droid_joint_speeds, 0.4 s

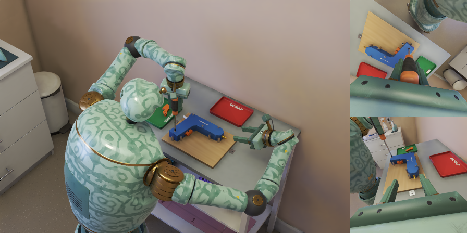R joints 84 45 -53 80 -80 105 -105, 567 -163 119, -25 88 -41, 96 27 -1, 56. L joints 129 24 -76 115 -109 128 84, 407 65 198, 0 0 -100, -56 83 0, 29. Torso joints 149. Base. Camera -445 -1040 1514, 43 56 -70, 79 -61 0

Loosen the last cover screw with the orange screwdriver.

[0.00, 0.00, 0.00, 0.00, 0.00, 0.00, 0.00, 0.49, -0.20, -0.02, 0.22, 0.04, -0.27, 0.30, 2.09, 1.00, 0.002, 0.000, 0.000, 0.000]
